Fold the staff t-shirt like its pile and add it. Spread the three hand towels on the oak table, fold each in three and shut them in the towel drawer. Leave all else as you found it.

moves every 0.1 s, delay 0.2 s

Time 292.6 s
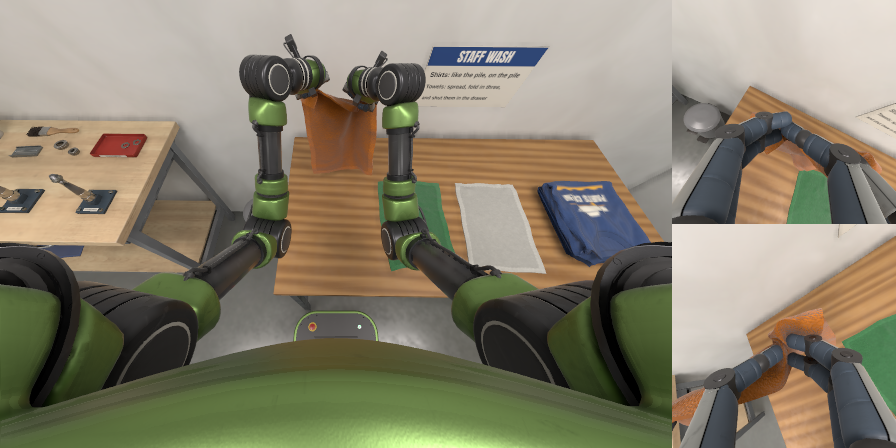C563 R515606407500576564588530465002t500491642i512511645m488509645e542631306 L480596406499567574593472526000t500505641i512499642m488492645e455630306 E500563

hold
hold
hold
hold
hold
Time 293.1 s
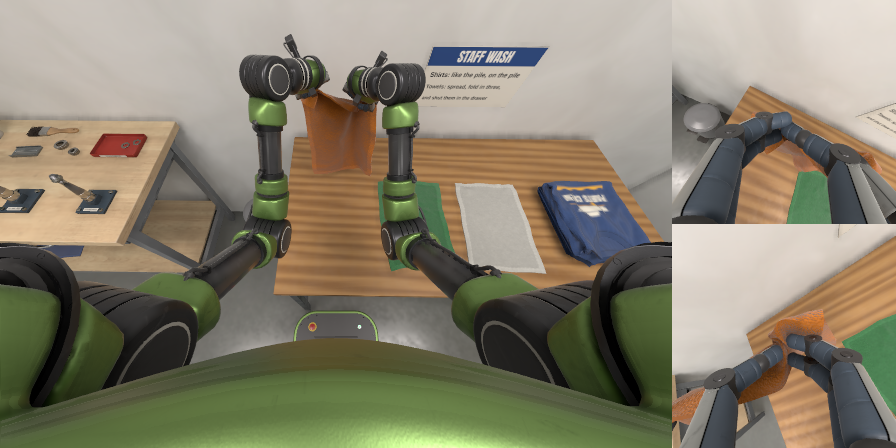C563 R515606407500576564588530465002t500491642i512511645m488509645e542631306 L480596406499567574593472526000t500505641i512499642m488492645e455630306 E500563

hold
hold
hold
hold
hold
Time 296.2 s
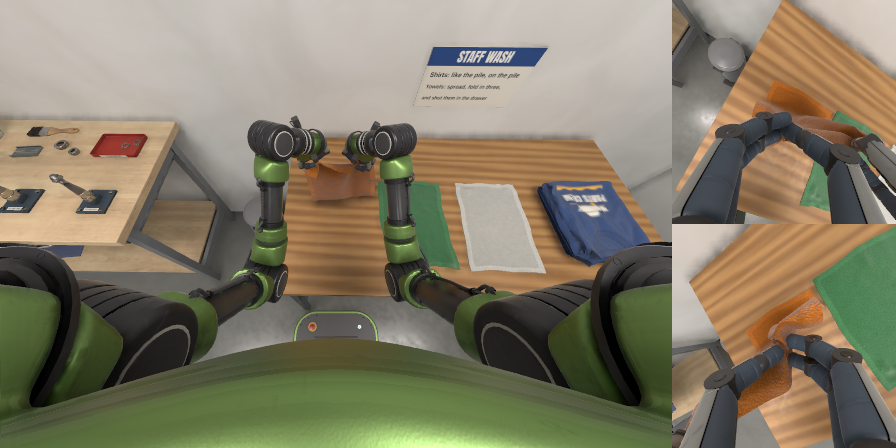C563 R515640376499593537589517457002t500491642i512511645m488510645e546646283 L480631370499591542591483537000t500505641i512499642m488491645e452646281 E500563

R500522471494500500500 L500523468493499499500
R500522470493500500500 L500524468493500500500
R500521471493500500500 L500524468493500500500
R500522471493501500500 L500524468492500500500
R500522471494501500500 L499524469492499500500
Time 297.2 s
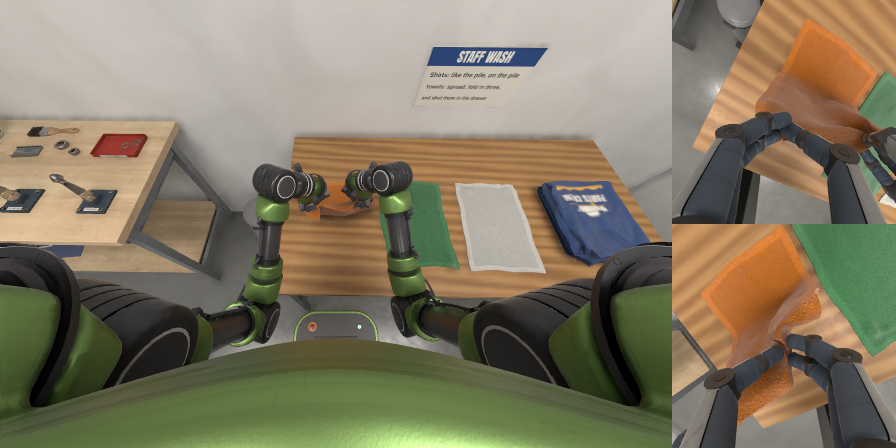C563 R515659353499598519589509455002t500492642i512511645m488510645e550652263 L481652344500597522590491542000t500505641i512499642m488491645e447653259 E500563

R500523472496500500500 L500526469495500500500
R500524472496500500500 L499526469495500500500
R501524472496500500500 L499526470495500500500
R500524472495500500500 L500526470495500500500
R500524473495500500500 L500527470495500500500
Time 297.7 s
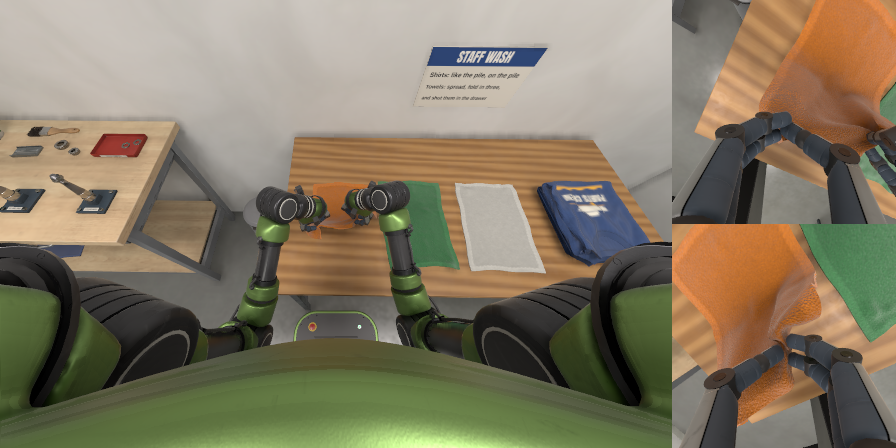C563 R515669341499599512589506454002t500492642i512511645m488510645e552654252 L481663332500599515590494543000t500505641i512499642m488491645e444654246 E500563

R500524473495500500500 L500527471495500500500
R500524474496500500500 L499526471495500500500
R500523474496500500500 L499525472496500500500
R500522475 L500524474496500500500
R500520477498500500500 L500523476
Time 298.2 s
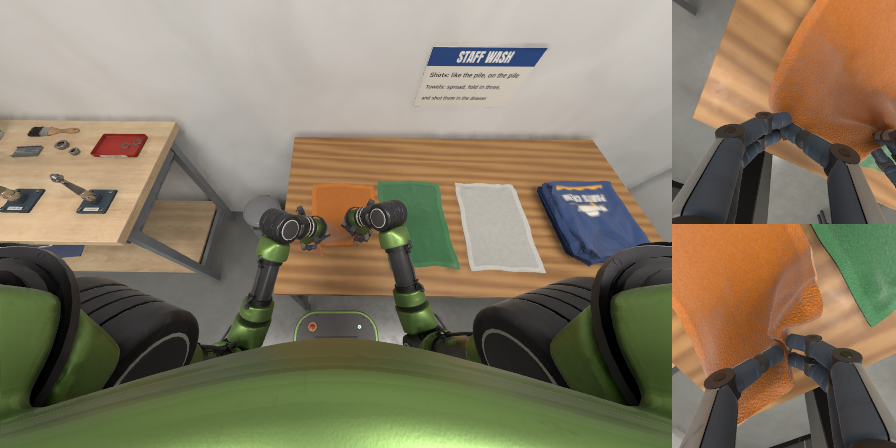C563 R515680330499600506589503454002t500492642i512511645m488510645e556654242 L481674320500600507590497543000t500505641i512499642m488491645e440653233 E500563

R500519478 L500522478497500500500
R501517480498500500500 L500520479t500485492
R501516482 L500518481498500500500
R500514484 L499517483i500508496
R500513485499500500500 L499515485499500500500
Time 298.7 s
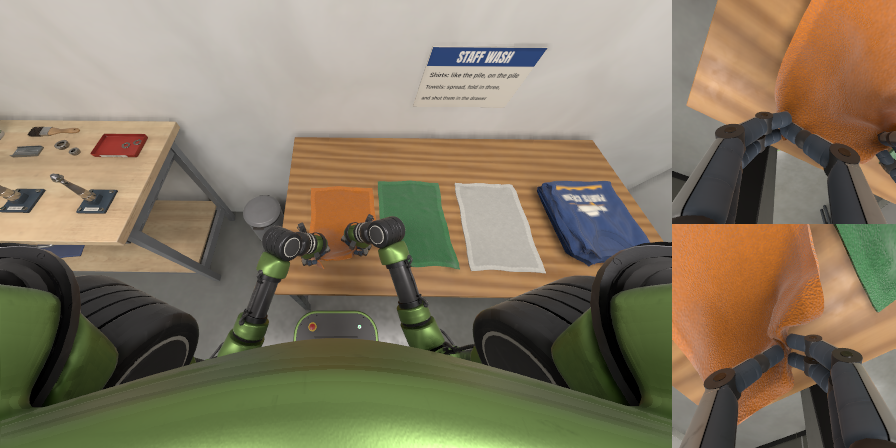C563 R515688321500600502589502454002t500492642i512511645m488510645e559653233 L481684310500600503590499543000t500505641i512499642m488491646e435651224 E500563

R500511487 L500514486499500500500
R500510488 L500512488
R500508490 L500510490499500500500
R500507492499500500500 L500508492
R500504495 L500505494
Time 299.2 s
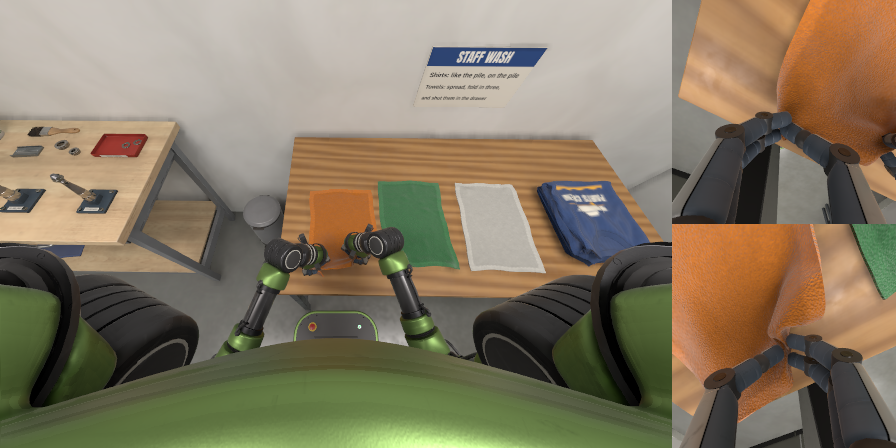C563 R515694315500600501589501454002t500492642i512511645m488510645e562652227 L481691304500600501590500543000t500505641i512499642m488491646e432649218 E500563

hold
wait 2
R501500499
hold
R501499499 L500499500
R500496500 L500497501
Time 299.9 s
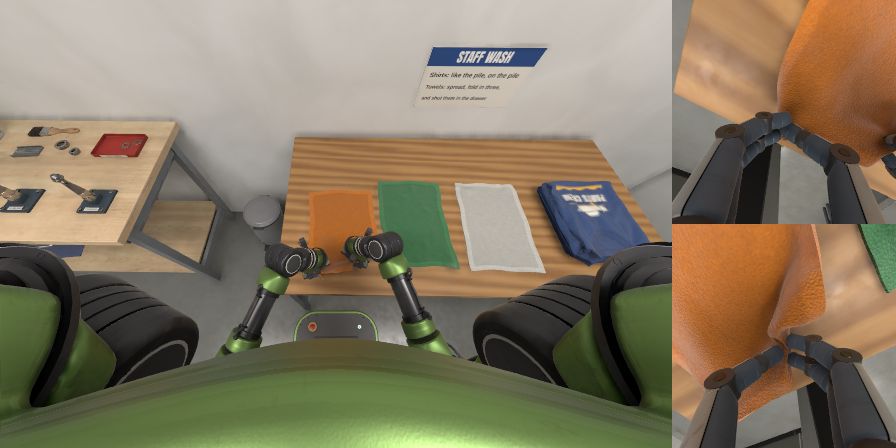C563 R515696313499600500589500454002t500492642i512511645m488510645e563651226 L481693302500600500590500543000t500505641i512499642m488491646e431648216 E500563

R500492501 L500494502
R500489502 L500492503
R500486503 L501491504
R500484503 L501490505
R500483505 L501491506
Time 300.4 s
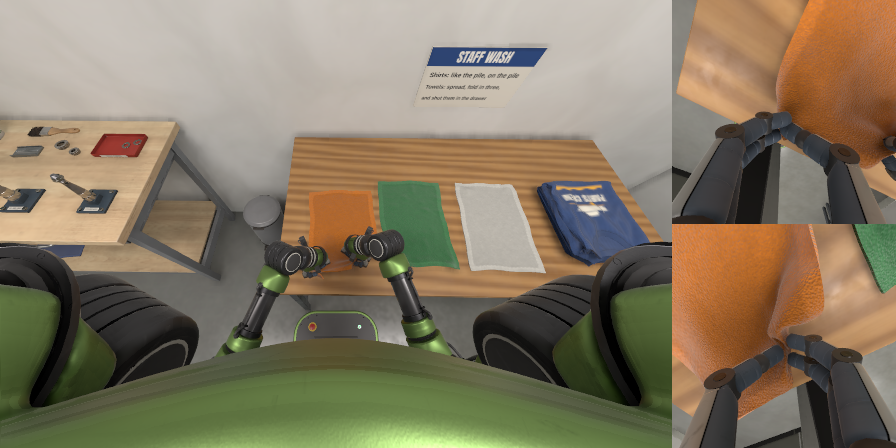C563 R515694313499600500589500454002t500492642i512511645m488510645e562651226 L481691303500600500590500543000t500505641i512499642m488491646e431649217 E500563

R499483507 L501492508
R499485508 L501495510t500485492
R499489509 L501498512
R498494511 L501500514
R498497514 L501501515
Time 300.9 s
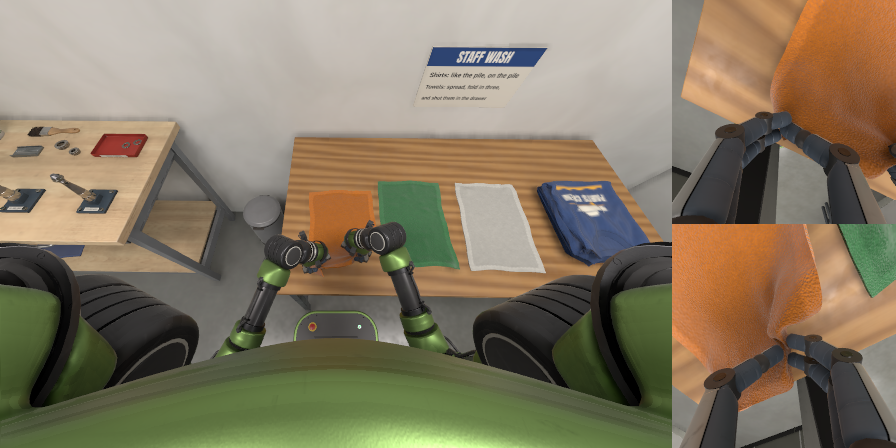C563 R515687316499600500589500454002t500492642i512511645m488510645e561652229 L481688306500600500590500543000t500505641i512499642m488491646e433650220 E500563

R497500516 L500502516
R497502519 L500503516
R496503520 L500504516
R496504521 L501504516
R496504520 L501505515
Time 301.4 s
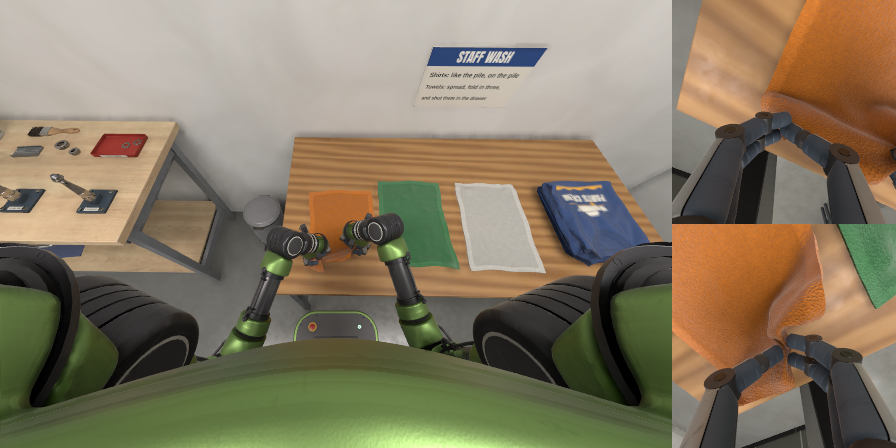C563 R514686323500600500589500454002t500492642i512511645m488510645e558653236 L482689313500600500590500543000t500504641i512499642m488491646e436652226 E500563

R497505518 L501505513t500485492
R497506516 L501506512
R498507515 L501507511
R498509514 L501509511
R498511513 L501510511
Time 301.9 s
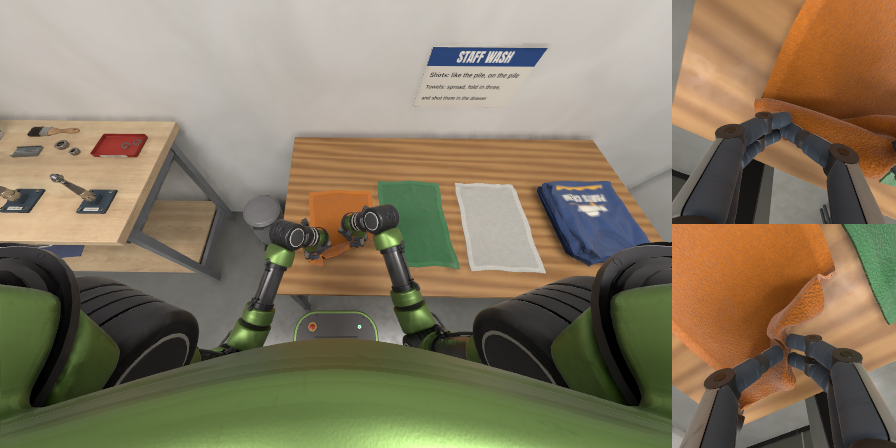C563 R512689331500600500589500454002t500492642i512511645m488510645e555654243 L482691319500600500590500543000t500504641i512499642m488491646e439653231 E500563

R498513512 L501511510
R498514512 L501511510
R499515510 L501512509
R499515509 L501512508
R499514507 L500511506
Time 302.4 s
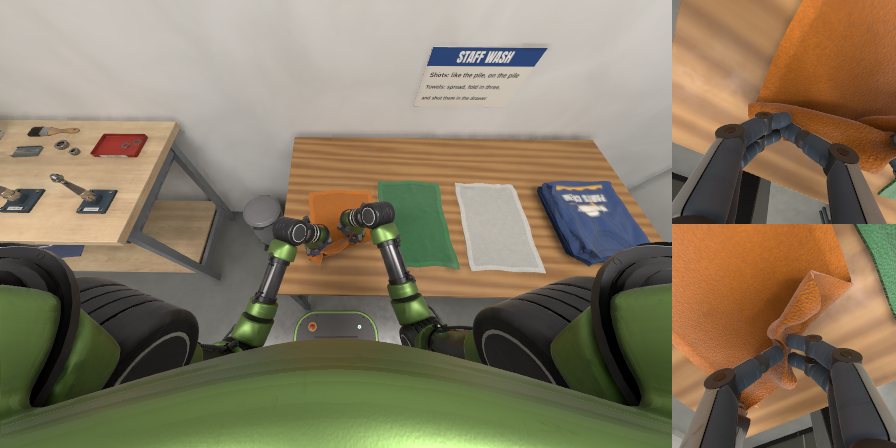C563 R511694336500600500589500454002t500492642i512511645m488510645e554654247 L482696324500600500590500543000t500504641i512499642m488491646e440653234 E500563

R499512506 L500509505
R500510505 L501507504
R500508503 L501506503
R500506502 L501504502
L500502501
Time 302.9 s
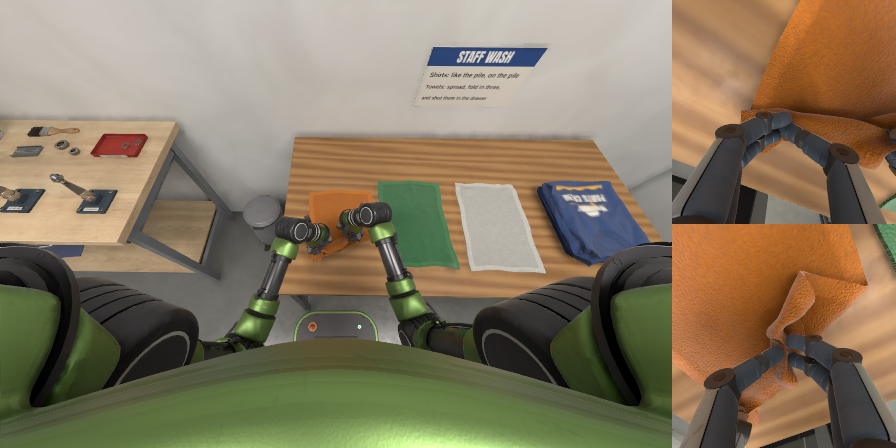C563 R511699340500600500589500454002t500492641i512511645m488510645e553654250 L482700326500600500590500543000t500504641i512499642m488491646e441654237 E500563

R500501500
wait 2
Lt500490495i500505498m500514494
Lt500494498i500501500m500510496
Rt500513494i500487495m500488495 Lt500495498i500501500m500509496
Rt500510496i500489496m500490496 L499500498t500501501i500496501m500504498
Rt500509496i500490496m500491496 L498500498t500509503i500489503m500496500
Rt500503500i500496499m500497499 L497500498t500512504i500488503m500494501
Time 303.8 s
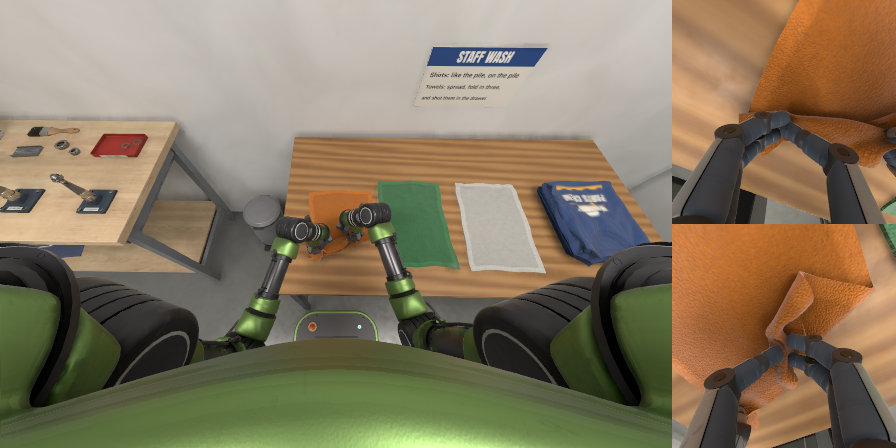C563 R511701340499600500589500454002t500492642i512511645m488510645e553654250 L482701327500600500590500543000t500505642i512498643m488491646e441654237 E500563

R501500498t500493503i500504501m500505501 L497499498t500514503i500488502m500490501
R502500498t500490503i500506501m500508501 L497499497t500508501m500493500
R503500497t500487503i500509501m500510501 L497499497t500506500i500493500m500494500
R504499497t500489502m500507501 L496499497
R504497497t500491501i500504500 L496497498m500497500
